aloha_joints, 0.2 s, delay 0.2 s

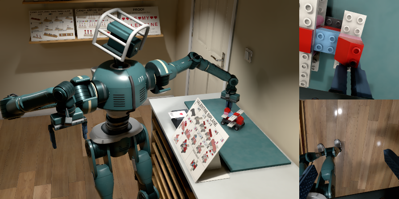R joints 135 80 -103 114 -69 114 -141, 330 -381 417, 0 0 -100, -2 -100 0, 110. L joints 85 112 -121 59 113 -61 -133, 70 761 98, 1 0 -100, -96 -30 -1, 8. Torso joints 471. Base. Camera 1366 -686 1136, -75 48 -46, 53 85 1
[1.486, 1.954, -2.118, 1.025, 1.969, -1.065, -2.316, 0.07, 2.349, 1.397, -1.803, 1.992, -1.213, 1.996, -2.466, 1.00, 0.471, 0.000, 0.000, 0.000]

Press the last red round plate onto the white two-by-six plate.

[1.484, 1.956, -2.114, 1.027, 1.968, -1.066, -2.314, 0.21, 2.349, 1.397, -1.804, 1.993, -1.213, 1.996, -2.466, 1.00, 0.471, 0.000, 0.000, 0.000]
